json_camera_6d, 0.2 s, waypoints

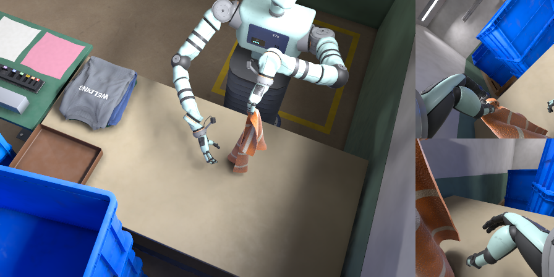R 40 72 1938, 66 48 58, -21 86 -47, 62, tips 12 2 105, 17 76 106, 4 76 105. L 162 -107 1591, -11 61 79, 36 -72 60, 1, tips 11 -27 105, 18 -40 105, 3 -42 106. Base. Camera 2671, 5 -47 -88
{"right": {"position": [0.040, 0.072, 1.938], "rotation": [0.723, -0.186, -0.666, -0.209, 0.859, -0.468], "gripper": 0.062, "thumb": [0.012, 0.002, 0.105], "index": [0.017, 0.076, 0.106], "middle": [0.004, 0.076, 0.105]}, "left": {"position": [0.162, -0.107, 1.591], "rotation": [-0.928, -0.347, 0.136, 0.356, -0.716, 0.600], "gripper": 0.001, "thumb": [0.011, -0.027, 0.105], "index": [0.018, -0.040, 0.105], "middle": [0.003, -0.042, 0.106]}, "base": [0.000, 0.000, 0.000]}

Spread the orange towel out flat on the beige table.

{"right": {"position": [0.040, 0.072, 1.938], "rotation": [0.723, -0.186, -0.666, -0.209, 0.859, -0.468], "gripper": 0.062, "thumb": [0.013, 0.002, 0.105], "index": [0.017, 0.077, 0.106], "middle": [0.004, 0.077, 0.105]}, "left": {"position": [0.162, -0.107, 1.591], "rotation": [-0.928, -0.347, 0.136, 0.356, -0.716, 0.600], "gripper": 0.000, "thumb": [0.016, -0.059, 0.090], "index": [0.015, -0.020, 0.094], "middle": [0.005, -0.030, 0.099]}, "base": [0.000, 0.000, 0.000]}
